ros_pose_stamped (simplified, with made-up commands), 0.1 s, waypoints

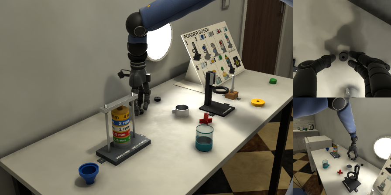R 907 -182 31, -1 1 -100, 49 -87 -1, 36, tips 0 -30 176, 15 28 178, -15 28 178. Base. Camera -2 564 604, 69 -60 -41, -66 -75 -2
pose: {position: {x: 0.9065, y: -0.1824, z: 0.0306}, orientation: {x: -0.968, y: -0.251, z: 0.002, w: 0.003}}
gripper: {position: 0.0359}
thumb: {thumb_x: 0.0000, thumb_y: -0.0300, thumb_z: 0.1760}
index: {index_x: 0.0152, index_y: 0.0284, index_z: 0.1780}
middle: {middle_x: -0.0152, middle_y: 0.0285, middle_z: 0.1777}
base: {forward: 0.0000, left: 0.0000, turn_left: 0.000}

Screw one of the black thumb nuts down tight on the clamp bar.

pose: {position: {x: 0.9064, y: -0.1825, z: 0.0260}, orientation: {x: -0.970, y: -0.244, z: -0.002, w: 0.002}}
gripper: {position: 0.0274}
thumb: {thumb_x: 0.0000, thumb_y: -0.0231, thumb_z: 0.1760}
index: {index_x: 0.0152, index_y: 0.0214, index_z: 0.1780}
middle: {middle_x: -0.0152, middle_y: 0.0220, middle_z: 0.1777}
base: {forward: 0.0000, left: 0.0001, turn_left: 0.000}
